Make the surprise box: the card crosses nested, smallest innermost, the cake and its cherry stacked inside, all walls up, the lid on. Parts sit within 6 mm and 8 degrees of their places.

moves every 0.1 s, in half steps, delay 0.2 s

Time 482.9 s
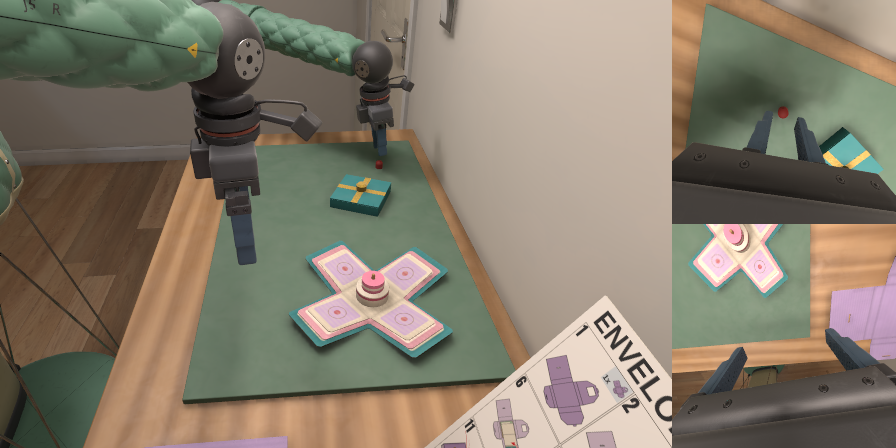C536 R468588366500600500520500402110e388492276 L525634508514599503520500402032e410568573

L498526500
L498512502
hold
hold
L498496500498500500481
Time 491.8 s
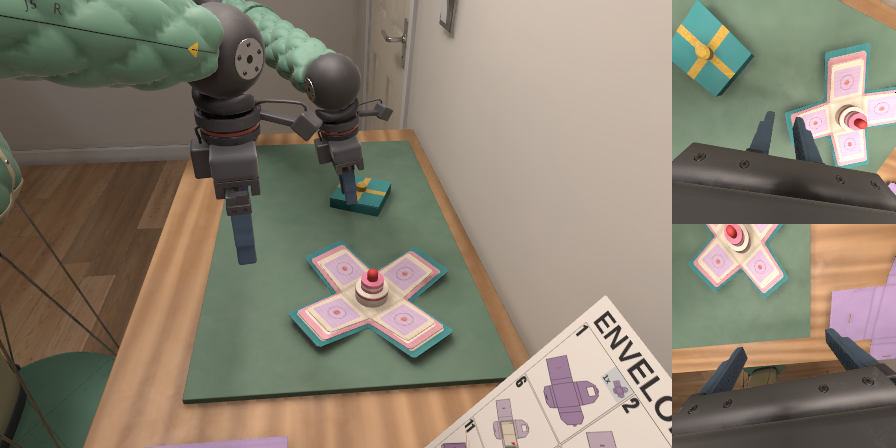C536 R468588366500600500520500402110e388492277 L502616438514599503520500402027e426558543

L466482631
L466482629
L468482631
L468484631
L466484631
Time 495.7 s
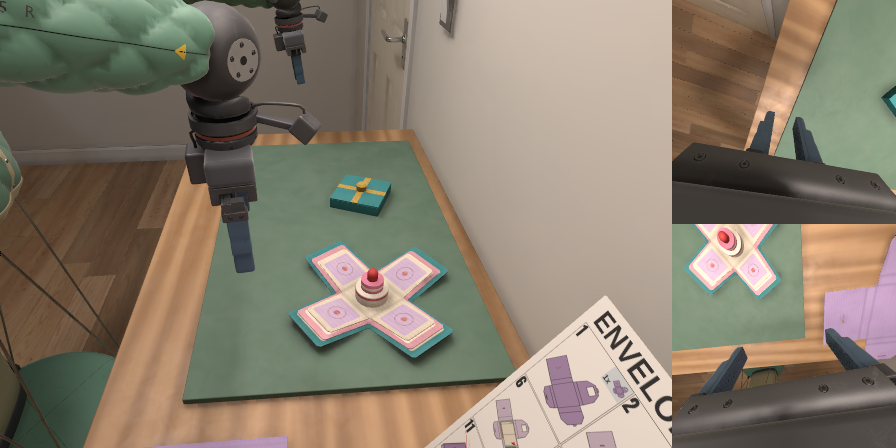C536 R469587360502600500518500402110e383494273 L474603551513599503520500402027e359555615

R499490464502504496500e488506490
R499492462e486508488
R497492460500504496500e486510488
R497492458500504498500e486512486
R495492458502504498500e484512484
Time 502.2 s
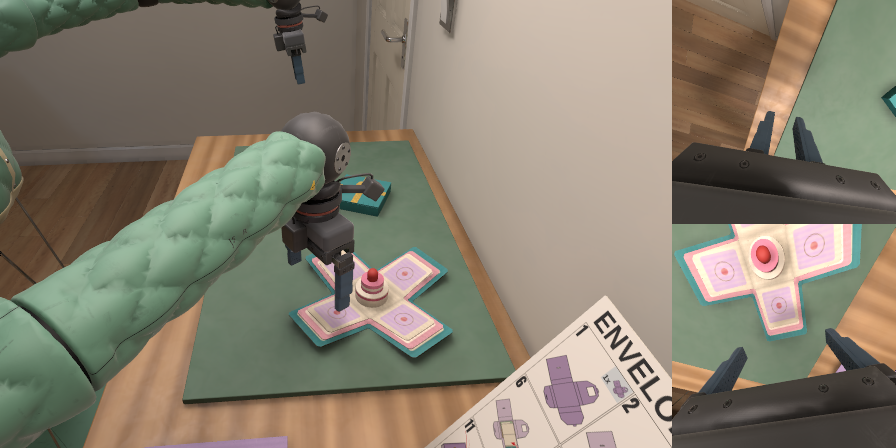C536 R490619376499600500560500420110e415567274 L474603551513599503520500402027e359555616

hold
hold
hold
R496496500
R496494500
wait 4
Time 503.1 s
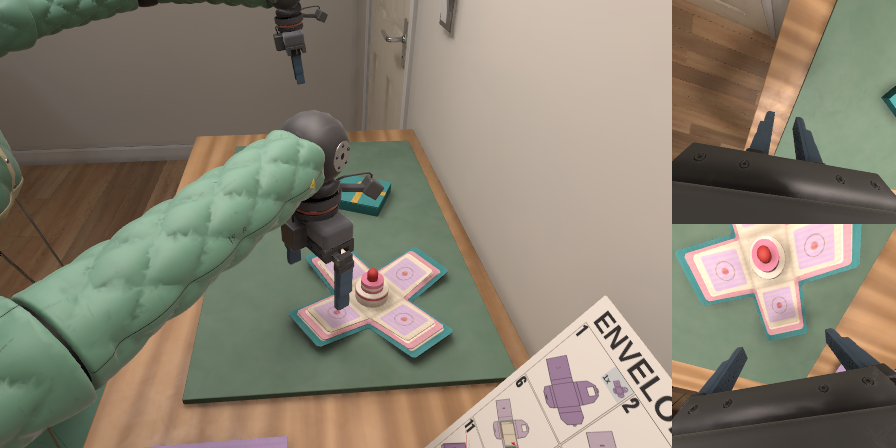C536 R490619376499600500560500420110e414567274 L474603551513599503520500402027e359555616

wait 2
R496514500500500498497
R496536500
R498560498
R498574498
R498578500
R498564500e510520512
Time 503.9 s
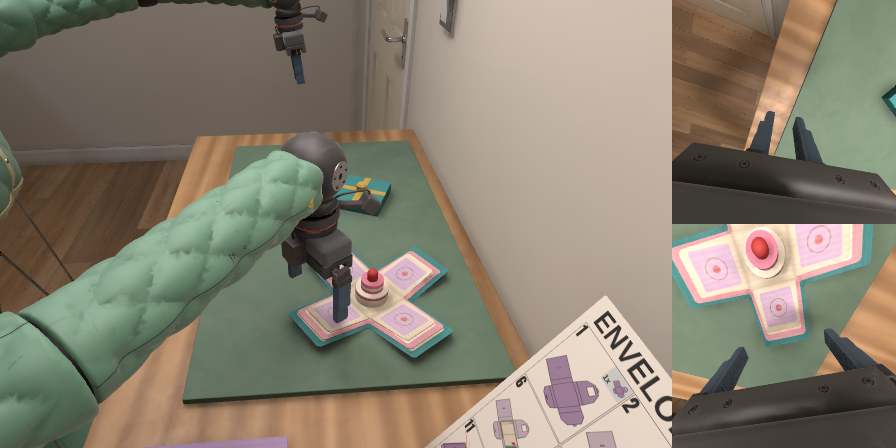C536 R490630376500600500560500420107e414571274 L474603552513599503520500402027e359555616

R498548500
R498530500
R496516500
hold
hold
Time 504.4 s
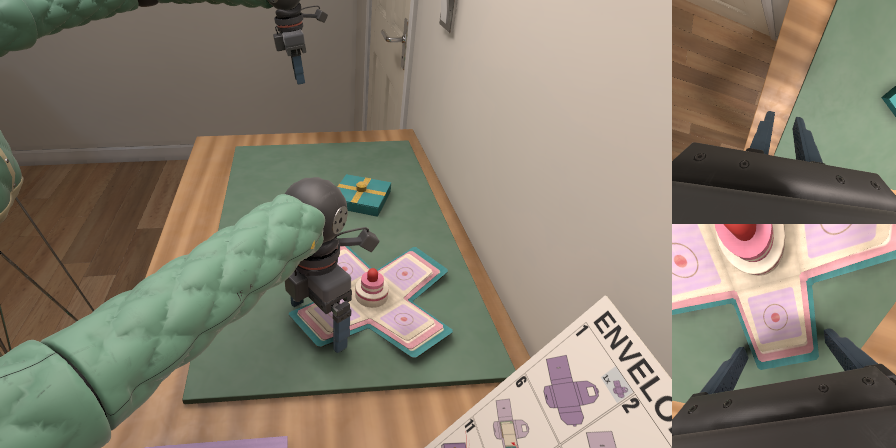C536 R490642375500600500560500420107e414574274 L474603551513599503520500402027e359555616

R498496500500500500480
hold
hold
hold
hold
hold
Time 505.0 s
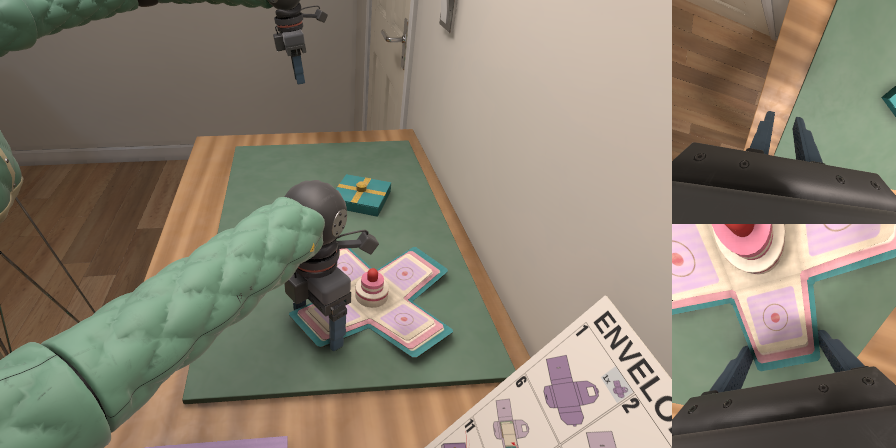C536 R490642375500600500560500420090e414574274 L474603551513599503520500402027e359555616

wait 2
R488496506500504498500
R474496512500508498500
R456496523500512500500
R442498529500516500500
R429498537500520500500
R425498541500522500500
R425496547500524500500e516504516
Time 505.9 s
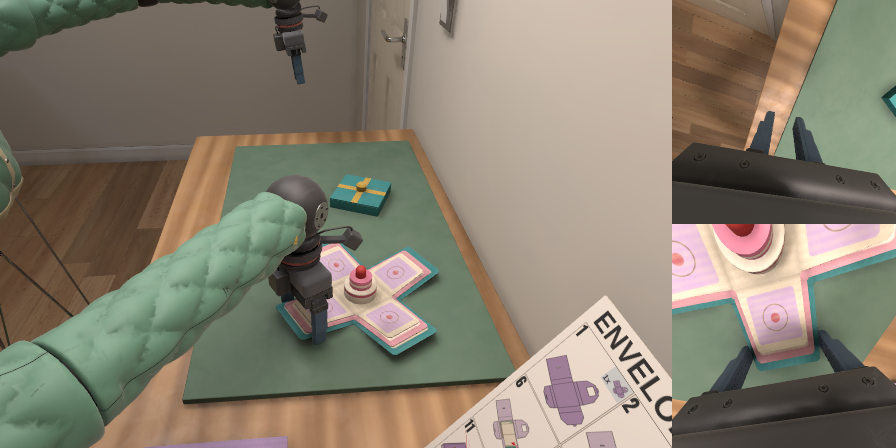C536 R482642379501600500553500415090e413575273 L474603551513599503520500402027e359555616

R427498551500526500500
R431498557500526502500
R433498559500524502500
R439498563500524500500
R441498569500526500500
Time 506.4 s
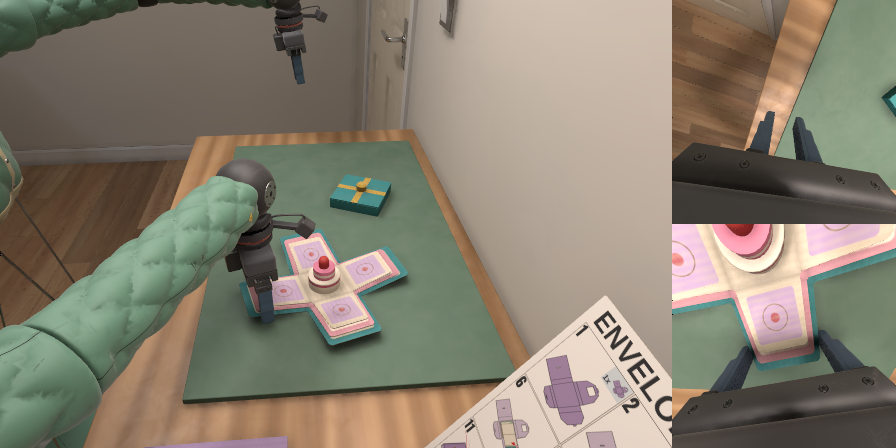C536 R462642393501600500531499405090e417577277 L474603552513599503520500402027e359555616

R449498571502526500500
R453498575502526500500e549518557
R457498579500528500500
R463496581500526500500
R471498582500526500500
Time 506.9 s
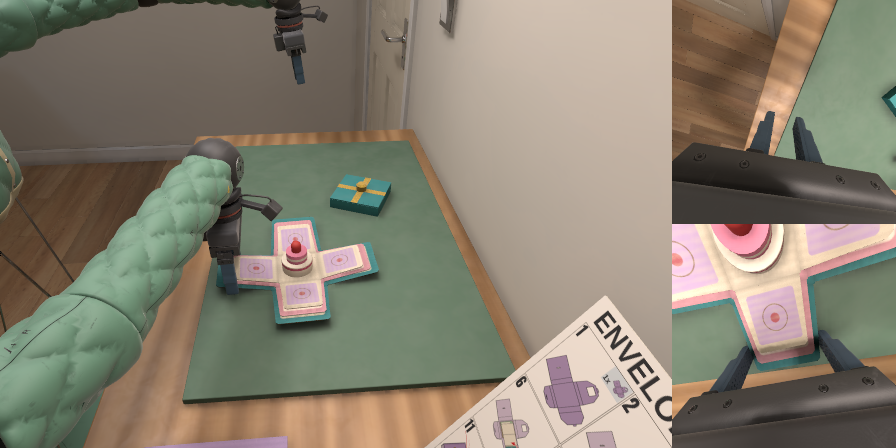C536 R449643411501600500508500400090e427582289 L474603552513599503520500402027e359555616

R477498582502526500500
R481498586502526500500e551520587
R485498584500524500500
R489498586500524500500
R495498586502524500500
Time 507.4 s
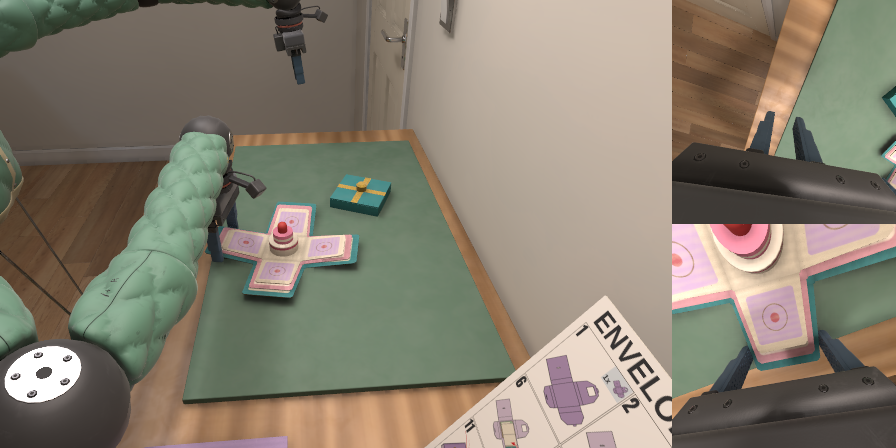C536 R443643431501600500486500401090e438586305 L474603552513599503520500402027e359555616

R501498584502524500500
R505498582500522500500e533514589
R505498580500520500500e531508588
R505496572500518500500
R505496554502514500500
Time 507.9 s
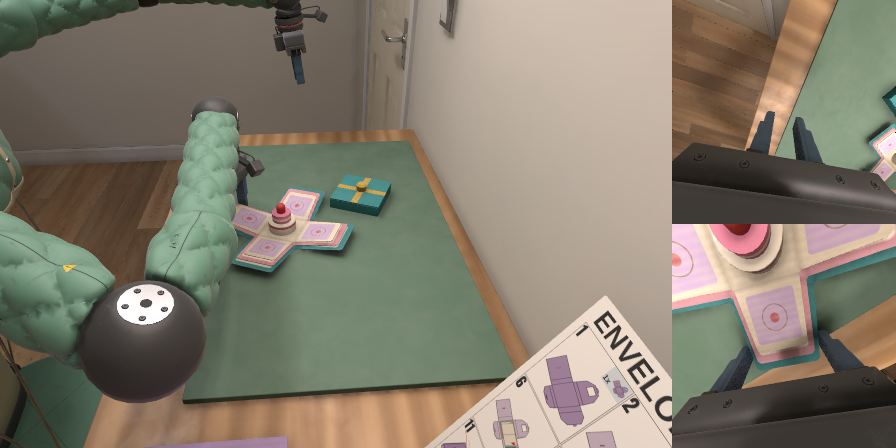C536 R443643453500600499466500406090e448591328 L474603552513599503520500402027e359555616

R505496534502508498500
R502498514502504498500
R498498502500502500517
R498498498500500500500
hold
